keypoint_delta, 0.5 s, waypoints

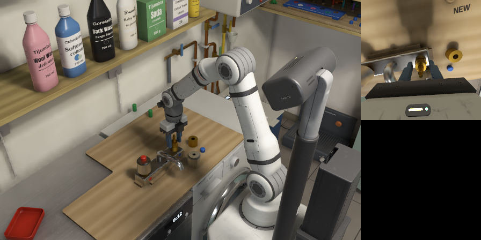R -28 1056 1238, 1 100 -1, 73 0 68, 43. Base. Camera 1147, 0 61 80, 100 0 0

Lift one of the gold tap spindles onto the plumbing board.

R500500499529500528471500474 B500500500
